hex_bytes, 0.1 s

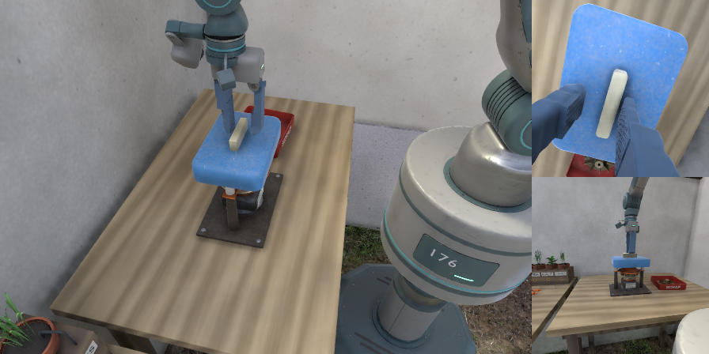R -63 393 556, 1 100 -1, -97 1 23, 38. Base. Camera 620, 0 69 72, 100 0 0

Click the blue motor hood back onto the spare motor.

8017FB6F380080080093E800800800
